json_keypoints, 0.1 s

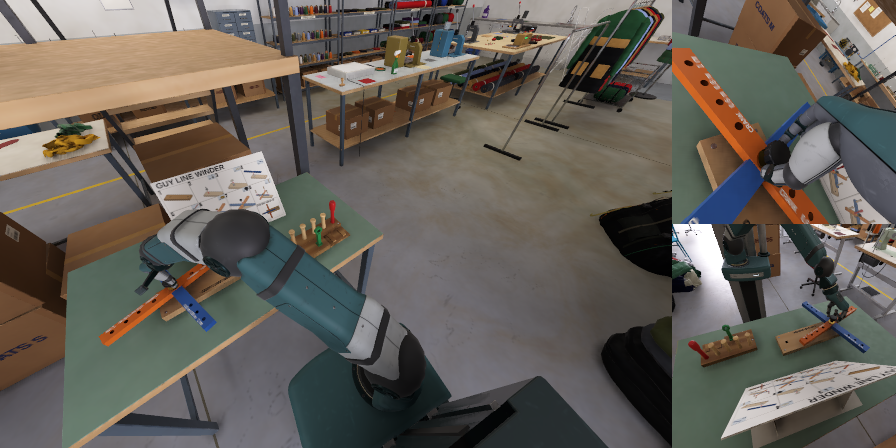R 566 470 108, 0 0 -100, 75 66 0, 23, tips 17 20 124, 14 70 125, 7 45 69. Base. Head -25 47. Camera 12 139 753, 62 -29 -73, -43 -90 0
{"arm": {"points": [566.4, 470.5, 227.9, 550.2, 456.0, 107.9, 582.1, 484.4, 107.8], "thumb": [16.8, 19.6, 124.2], "index": [14.3, 70.0, 125.2], "middle": [6.7, 44.7, 69.3]}, "base": [0.0, 0.0, 0.000], "head": [-0.445, 0.815]}

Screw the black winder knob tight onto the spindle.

{"arm": {"points": [567.2, 470.2, 228.1, 550.2, 455.4, 108.2, 583.2, 484.7, 108.1], "thumb": [5.8, 19.6, 124.2], "index": [24.4, 71.0, 125.2], "middle": [6.7, 44.7, 68.5]}, "head": [-0.442, 0.815]}
